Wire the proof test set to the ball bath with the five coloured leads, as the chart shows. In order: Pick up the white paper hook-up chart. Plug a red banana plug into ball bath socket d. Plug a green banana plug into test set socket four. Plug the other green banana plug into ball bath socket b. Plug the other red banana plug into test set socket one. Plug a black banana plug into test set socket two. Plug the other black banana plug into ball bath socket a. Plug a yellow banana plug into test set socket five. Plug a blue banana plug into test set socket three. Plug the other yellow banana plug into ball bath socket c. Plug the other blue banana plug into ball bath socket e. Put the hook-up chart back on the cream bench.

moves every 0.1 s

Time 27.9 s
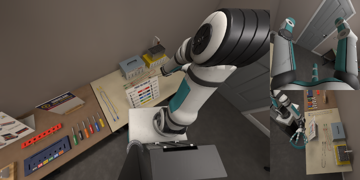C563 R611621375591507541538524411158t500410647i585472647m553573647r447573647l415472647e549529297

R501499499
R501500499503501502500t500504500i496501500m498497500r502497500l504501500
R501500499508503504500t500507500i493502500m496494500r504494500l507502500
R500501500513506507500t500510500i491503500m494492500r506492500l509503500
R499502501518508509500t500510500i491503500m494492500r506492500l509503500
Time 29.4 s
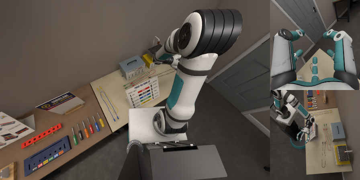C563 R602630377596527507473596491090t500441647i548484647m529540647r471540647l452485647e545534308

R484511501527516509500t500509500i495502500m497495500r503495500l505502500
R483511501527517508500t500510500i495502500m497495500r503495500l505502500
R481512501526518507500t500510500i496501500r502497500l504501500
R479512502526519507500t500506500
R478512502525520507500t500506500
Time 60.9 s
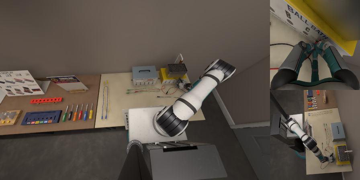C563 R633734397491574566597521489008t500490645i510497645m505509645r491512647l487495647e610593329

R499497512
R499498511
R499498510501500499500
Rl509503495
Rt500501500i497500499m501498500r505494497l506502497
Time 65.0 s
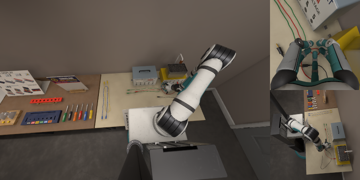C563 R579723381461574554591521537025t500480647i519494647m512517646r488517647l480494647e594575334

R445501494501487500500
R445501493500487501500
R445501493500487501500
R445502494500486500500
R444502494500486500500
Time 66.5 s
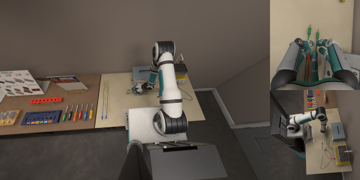C563 R498732372436574518547520586025t500480647i519494647m512517646r488517647l480494647e540584353

R494506500500498500500
R498502500500499500500
R500500500
hold
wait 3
R502499499
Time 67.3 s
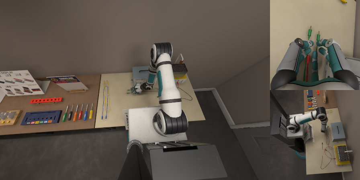C563 R496734372435574516545521587025t500480647i519494647m512517646r488517647l480494647e538586354

R503499499
hold
hold
hold
R491503505500501500500
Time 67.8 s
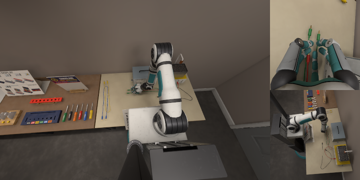C563 R496734373435574516546521587025t500480647i519494647m512517646r488517647l480494647e538586354

R482507511500503500500
R478510512500504500500
R480511511500503500500
R486511508501502500500
R493509504501502500500
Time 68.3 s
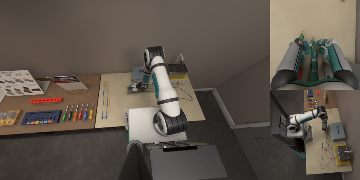C563 R486740378436574520550520584025t500480647i519494647m512517646r488517647l480494647e530592354

R497506501
R499503501
R500502500
Rr499501500
hold
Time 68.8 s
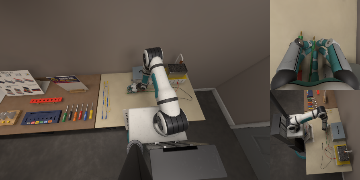C563 R485742379436574520551520584024t500480647i519494647m512517646r490515646l483493646e528594354

Rr497502501l497501501
hold
Rr497503502l496501502
Rt500502500i499501500m499499500r498501501l498501501
R499501499t500505500i495502500m497496500r501498501l502502501
R498501499t500505500m495493500r503495501l503502501
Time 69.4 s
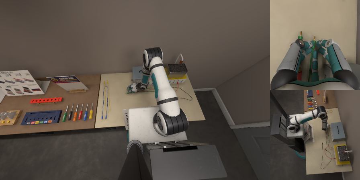C563 R485742379436574520551520584019t500483647i517495647m511515647r491514646l484494646e528594354

Rt500506500i495501500m497496500r501497501l503502501
Rt500505500i495502500m497496500r499500501l498500501
Rt500503500i497501500r499499500l500501500
Rt500504498i494502497m496495497r503494497l505503497
Rt500505497i492502495m495492495r505491496l509504496
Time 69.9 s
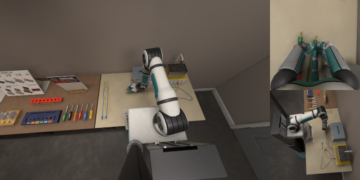C563 R485742379436574520551520584008t500489646i511496646m506509646r493512646l487494646e528594354

Rt500505497
hold
R501498499
R501496499t500502499i497501499m498497499r502495498l505504498
R501493499m498498499l504503498
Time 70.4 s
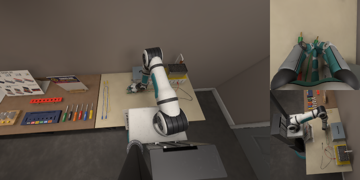C563 R485742379436574520551520584006t500489646i511496646m506508645r494511646l488494646e528594354

R501488499
R501482499
R500483499t500503498i495502497m497496497r503494496l506504496
R500491499t500504498r503493496
Ri494502497m496495497r504493496l507504496
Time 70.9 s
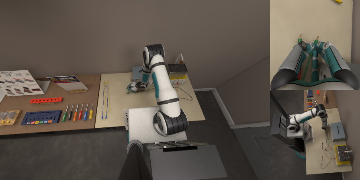C563 R485735379436574520551520584006t500489646i511496646m506508646r494511646l488494646e528588352

R501499500t500505498i494502497m496495497r504492496
R501498499500501500500
R502494498500506500500
R502490496500511500500t500503498i496502498m497497498r503494497l506504497
R504488494500515500500m498497498r502495497l505504497
R508487493501520500500
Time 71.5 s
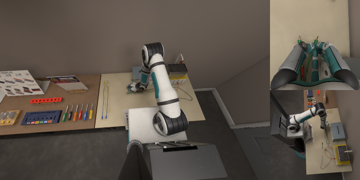C563 R485732378440575529563521575006t500489646i511496646m506508646r494511647l488494647e526584350

R513487491501525501500t500503499l505504497
R519488489500528500500m497496498r503494497
R525490488500529500500t500504498i495502497m497496497r503493496l506504496
R529492489501529500500i494502496m496495496r504492496l507504496
R534494491501528500500t500500501i499500500m500501500r500497500l502503500
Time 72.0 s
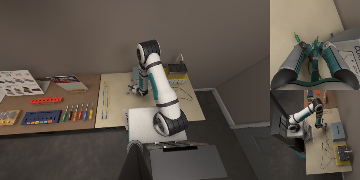C563 R497726374462574555592521535006t500490646i511496646m506508646r494511647l488494646e518578346

R538496493501526500500t500500501m500501501
R543497495501525500500l503504500
R547499497501523500500t500501499i498501500r501495498
R550502498501521500500l504504498
R551504500501518500500r502494497l505504497
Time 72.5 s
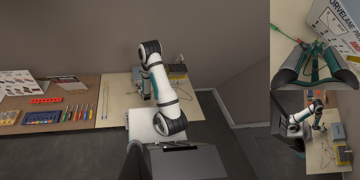C563 R522726372490573567597521491009t500489647i512496647m507509647r493512648l488495648e523580348

R548506503501514500500r502493497
R543508505500510500500r502492497l505505497
R535510506500507500500r502492496l505505496
R526512507501505500500r502492496l506505496
R516512508r502491496l506506496
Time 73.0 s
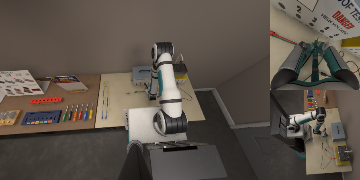C563 R543731375502573568594522474008t500489647i512496648m507509647r494511648l488495648e540586354

R508510507r502491496l506506496
R504506504
R502503502r502490495l506507495
Rl507507495
Rl507508495
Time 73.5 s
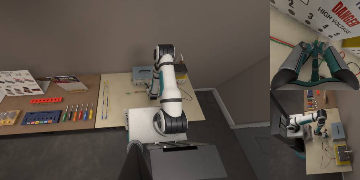C563 R545734378503573569594521474008t500489647i512496648m507509647r494510648l489495647e543589355

Rr502490494
Rr502489494
Rl508509494
hold
R500499500
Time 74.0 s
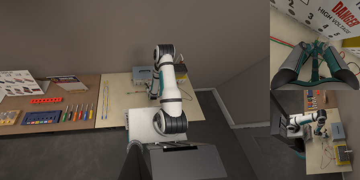C563 R545734378503573569594521474008t500489647i512496648m507509647r494510647l489495647e543589355

R500498502502499500500r502488494l508510494
R500497504503497500500
R501497505503496500500l509510494
R500497506504497500500r502487494
R500498508503498500500l509511493
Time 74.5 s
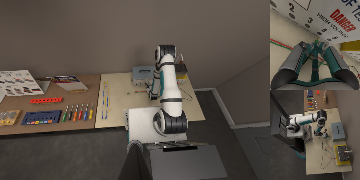C563 R545733381500569572595522479008t500489647i512496648m507509647r494510647l489495647e544590355

R500499509r501487493
R500499507501499500500
R501499503r501486493l509512493
R502501501
R502501501l510512493
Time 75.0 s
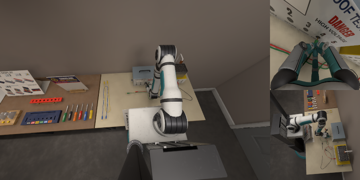C563 R545734384499568573596522481007t500489647i512496648m507509647r494510647l489495647e545591356

R501500502
R500498502r501485493
Rl510512492
Rl510513492
Rr501484492
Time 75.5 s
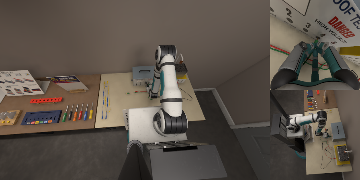C563 R545733385499568573596522481007t500489647i512496648m507509647r494510647l489496647e545590356

Rl511513491
hold
hold
R501499503r501483492
R500499505l511514491
